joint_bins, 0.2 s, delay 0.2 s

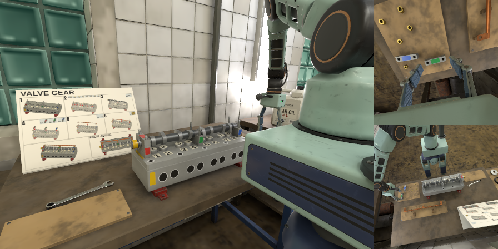R joints 32 59 -23 76 26 51 -152, 446 -430 891, -1 0 -100, 100 1 -1, 84. Torso joints 439. Base. Camera -89 393 1159, 81 -52 -27, -53 -85 2

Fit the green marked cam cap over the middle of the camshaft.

128 129 128 127 128 128 128 156 128 128 128 128
